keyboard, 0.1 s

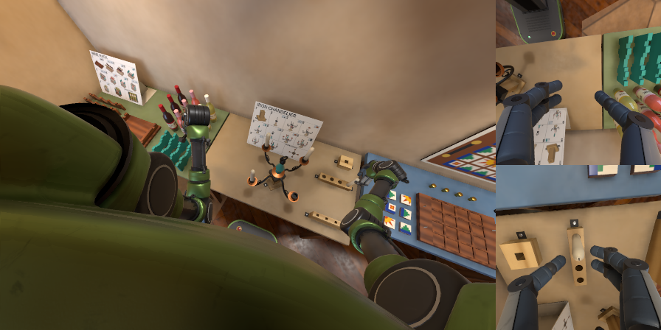R 626 874 321, -3 100 -6, -38 -7 -92, 37, tips 0 -28 146, 12 26 147, -12 26 147. L -230 681 435, 3 100 -3, -83 4 56, 48, tips 0 33 146, 12 -32 147, -12 -32 146. Base. Camera 1828, 0 91 42, 100 0 0

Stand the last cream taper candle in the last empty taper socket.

R> f9
